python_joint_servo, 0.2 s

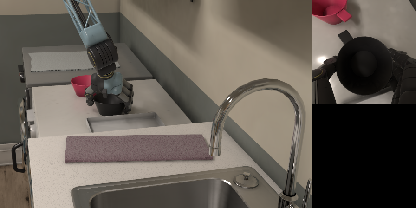R joints -7 67 -28 93 -94 -57 124, 792 -3 42, 19 52 -83, 94 -33 1, 120, tips 0 -75 176, 30 67 178, 0 68 179, -30 63 178. Torso joints 692. Camera 468 -1684 730, 27 89 -38, 96 -28 3
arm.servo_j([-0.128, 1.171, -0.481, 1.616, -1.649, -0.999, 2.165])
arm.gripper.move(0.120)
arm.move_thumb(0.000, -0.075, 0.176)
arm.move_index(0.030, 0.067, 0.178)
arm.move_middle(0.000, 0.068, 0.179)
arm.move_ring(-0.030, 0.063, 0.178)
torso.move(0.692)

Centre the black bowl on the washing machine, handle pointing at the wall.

arm.gripper.move(0.101)
arm.move_thumb(0.000, -0.057, 0.178)
arm.move_index(0.030, 0.057, 0.179)
arm.move_middle(0.000, 0.061, 0.180)
arm.move_ring(-0.030, 0.056, 0.179)
